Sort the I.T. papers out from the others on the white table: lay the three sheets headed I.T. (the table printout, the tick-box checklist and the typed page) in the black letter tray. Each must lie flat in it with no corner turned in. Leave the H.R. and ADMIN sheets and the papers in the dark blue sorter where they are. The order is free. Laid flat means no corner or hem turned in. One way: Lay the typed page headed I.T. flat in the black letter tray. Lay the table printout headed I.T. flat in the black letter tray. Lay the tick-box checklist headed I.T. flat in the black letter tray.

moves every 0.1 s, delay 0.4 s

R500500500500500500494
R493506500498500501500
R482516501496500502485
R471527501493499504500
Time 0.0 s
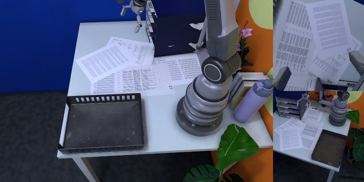C554 R493639442463593504444474579092

R463534501491499505487
R459537502490499505500
R458538502490499506485
R458538502490499506500
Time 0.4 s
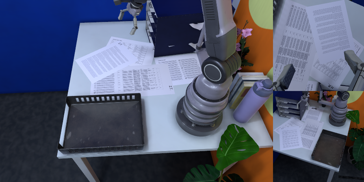C554 R488643442462592501444476580078

R458538502490499506486
R458538502491499506500
R458537501490499506486
R458537502490499506500
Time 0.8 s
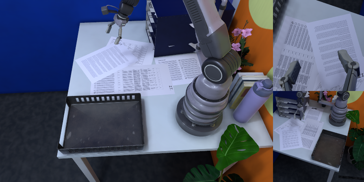C554 R471659443455588487445484582061

R458537502490499506485
R459539502490499506500
R461541502491499505492
R468543502493499504500
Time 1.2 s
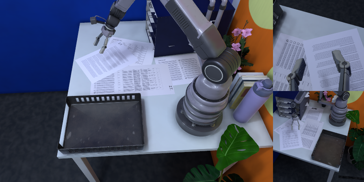C554 R454674443449582474444491583044

R476545501494500504500
R485541500
R494533500
R499520501500500500500
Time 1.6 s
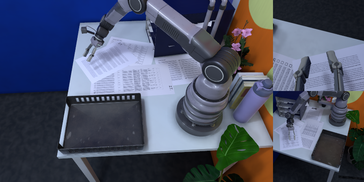C554 R437691444443574463443498582029

R500509501
hold
hold
hold
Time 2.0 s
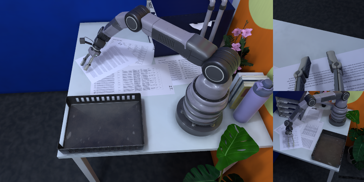C554 R432707444441570460443500582029

R501500501
R503501502500499501500
R503505502
R502511501
R500512500
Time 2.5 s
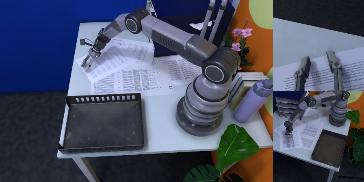C554 R432708444442570460443500582029

R500508500
R500505500
hold
hold
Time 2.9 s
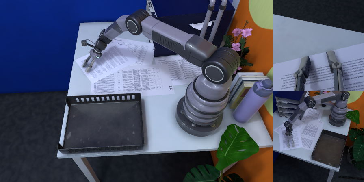C554 R433711445441570459443500582029

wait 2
R501505499500500499500
R501505499500500499495
R501505499500500499500
hold
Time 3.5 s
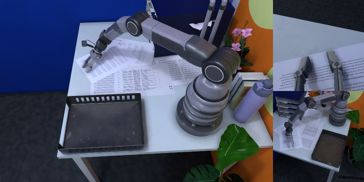C554 R432711445441569459443500582030

hold
R501505499500500499493
hold
hold
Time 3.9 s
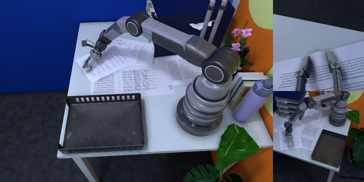C554 R432711445441569458443501582026

R501506498
R501506498500500499494
hold
hold
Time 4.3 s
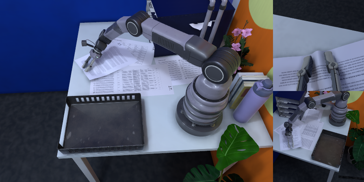C554 R432711446441569458443501582021

hold
R502506498500500498493
hold
R501505497500500499494
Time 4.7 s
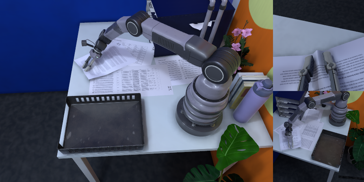C554 R432711446441569458443500582016

R501505497
hold
hold
hold
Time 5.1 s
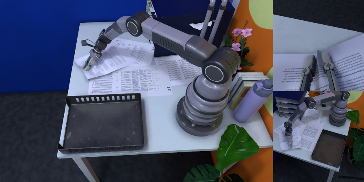C554 R432711446441570459443500582010

R501504498499500499496
hold
R502504498500500499505
R502504498500499499506
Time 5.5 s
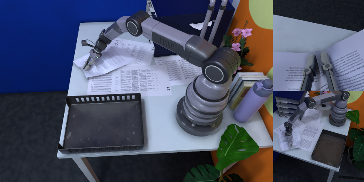C554 R432711446441569459443500582007

hold
R500503499500500499500
hold
hold
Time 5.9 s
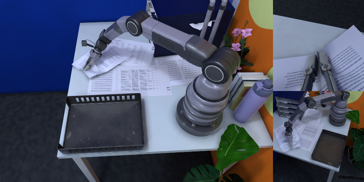C554 R433711445441569459443501582006

R501503499500500499495
R501502499
hold
R500501499
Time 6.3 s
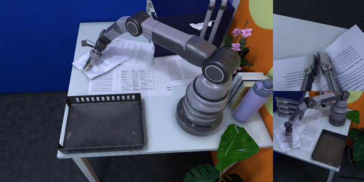C554 R432711445441570458443501582006

R500498499
R500494499
R501482497499501500500
R501469496499502500500
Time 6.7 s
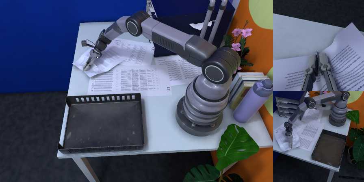C554 R433711445442570458443501582002

R501456494499503499500
R501449492499503498500
R501445492499503498500
R502445492499503499500
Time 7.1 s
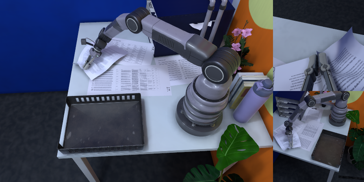C554 R433708445442570458443501582001

R502444492499503499500
R502444492499503499500
R502444492499503499500
R502445490499504499500
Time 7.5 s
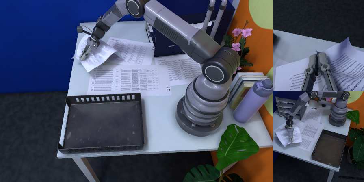C554 R433688442441570460447503585001

R503448485498504498500
R505452478498505498500
R509465466498507497500
R511479455497509497500
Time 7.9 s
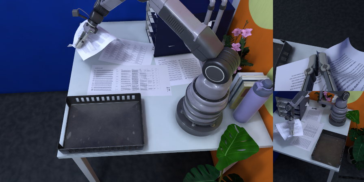C554 R434664439440571462451505587001

R513492449497509497500
R514499447497509496500
R514502446497509496500
R514502446497509497500
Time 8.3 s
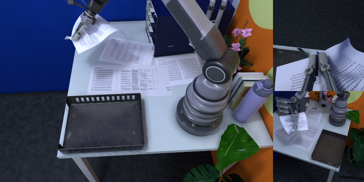C554 R437644427439572466460509591001

R514502446497509497500
R514503446497509496500
R514503446497509496500
R514502446498509497500
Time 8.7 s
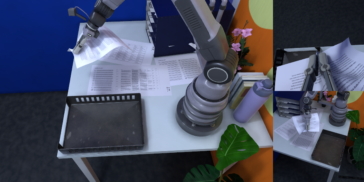C554 R442644405438573471473515595001

R514502448498509497500
R513502452497508497500
R510502461497506497500
R507501472498505498500
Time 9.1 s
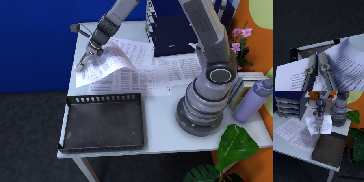C554 R448644382438575476486519597001

R504501485
R502500495
hold
hold
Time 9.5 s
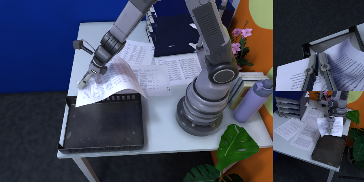C554 R453645364439577480497522597001

hold
hold
hold
hold
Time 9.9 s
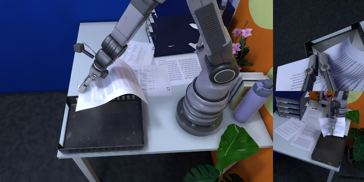C554 R454645362439577481499523597001

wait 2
R493513496499503499500
R486526493497506498500
R481538490496508497500
R479543489495509497500
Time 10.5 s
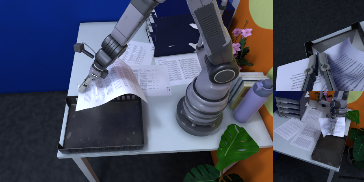C554 R454645362439577481499523597001

R480547489496509497500
R483550491496507497500
R489552495497504496500
R491552499498501496500
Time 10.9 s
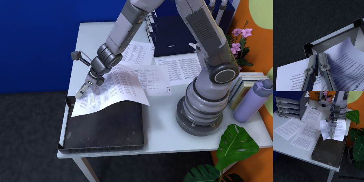C554 R449654359440578483506526596001

R483546504500501498500
R472539507500502500500
R467532509500503502500
R470528508500503502500
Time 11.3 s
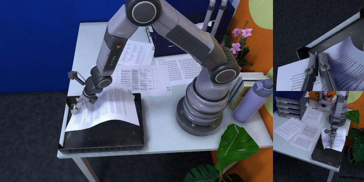C554 R442675355442580484517531594001

R486528505500502500500
R502530501500500498500
R511528498500499497500
R512522497499499497500
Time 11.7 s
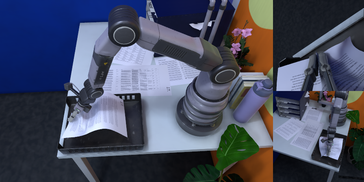C554 R432692358443581485519531593001

R508512498
hold
R500500500
R500500500
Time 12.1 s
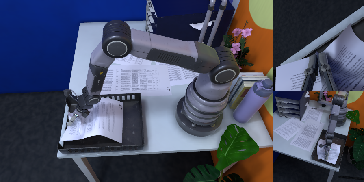C554 R430704359444582486521531593001

hold
hold
hold
hold
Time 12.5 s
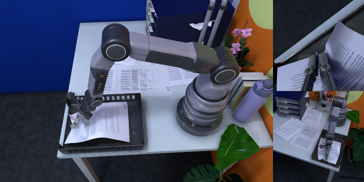C554 R432707358445582485521531593001

R500500500500500500524
hold
hold
hold
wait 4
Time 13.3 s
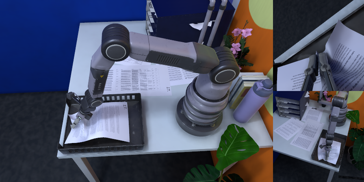C554 R432707358445582485521531593001

hold
hold
R500500500501499500500
R501500500503496502500
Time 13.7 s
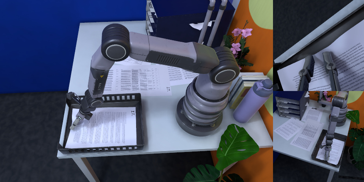C554 R432707358445582485521531593016

R501500499505493504500
R501501499506490505500
R502501500507488505500
R503501500508487506500
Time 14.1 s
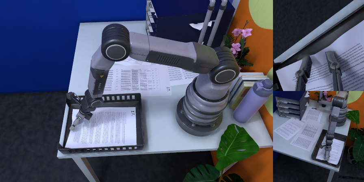C554 R432707358445582485520530593026

R502501500508487506500
R502501499508487506500
R502501499508487506500
R502501499508487506500
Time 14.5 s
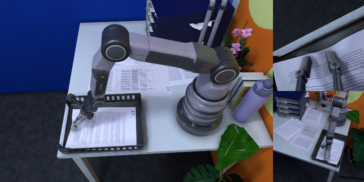C554 R433707358442580484503522597026

R502501500508488505500
R502501500507490504500
R501501500505493503500
R500500500502496502500
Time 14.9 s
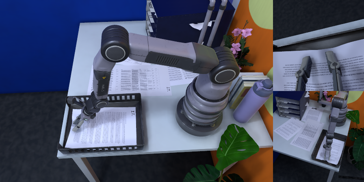C554 R434708358439577482486512598026

R500500500
hold
hold
R500501499
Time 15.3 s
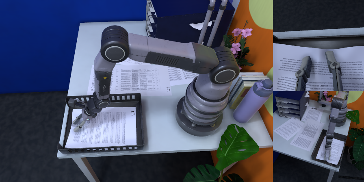C554 R434708357437575480471501596026

R501504499
R501505499
R500505500
R499504500
R500504500
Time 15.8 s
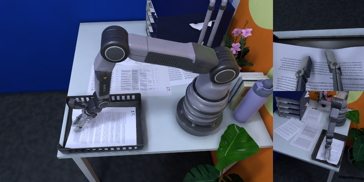C554 R434708357436574480470500595026

hold
hold
hold
hold
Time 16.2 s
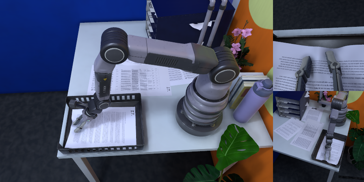C554 R434710357436574479470501595026

R501504501500500499512
hold
hold
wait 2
R500503500
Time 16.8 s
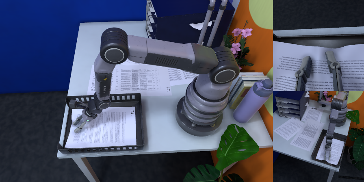C554 R434710357436574479470501595026

R500504500500500500512
hold
hold
hold
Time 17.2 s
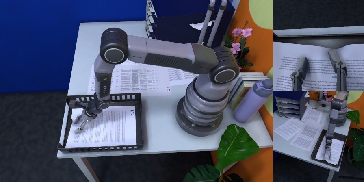C554 R434710357436574479470501595038

R501503500
R501503500501500499497
R501504500
hold
